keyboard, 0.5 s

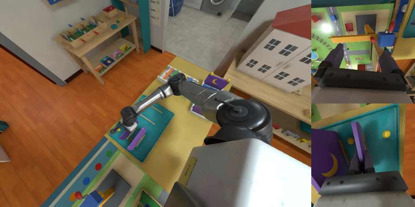R -182 700 141, -21 94 -27, -78 1 63, 12. L -368 467 -279, -4 100 9, 76 -2 65, 94. Base. Head -57 64. Camera 796, 0 90 43, 100 0 0

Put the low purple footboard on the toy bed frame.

R> d27 r16 w58 e19 x12
